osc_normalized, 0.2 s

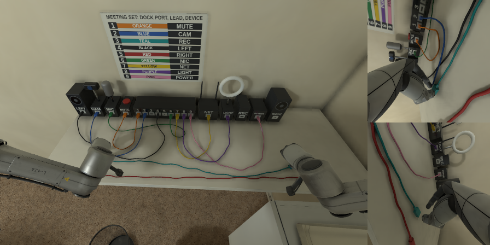R 464 -447 44, 18 -61 -77, 96 29 0, 8, tips 16 33 134, 17 68 136, 7 47 80, -11 43 71. L 501 374 21, 2 64 -76, -100 4 0, 0, tips 17 -39 134, 17 -61 134, 6 -47 79, -11 -44 71. Base. Head 0 47. Camera 134 -1 632, 68 0 -73, 0 -100 0

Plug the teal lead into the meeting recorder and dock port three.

[0.000, 0.000, 0.000, 0.000, 0.000, 0.000, 0.85, 0.000, 0.000, 0.000, 0.000, 0.000, 0.000, 0.000, 0.000, 0.000, 0.000, 0.000, 0.000, -0.017, -0.002, -0.010, 0.000, 0.000, 0.000, 0.92, 0.000, 0.000, 0.000, -0.002, -0.012, 0.003, 0.002, -0.002, 0.006, 0.000, 0.000, 0.000, 0.000, 0.000, 0.000, 0.000, 0.000]
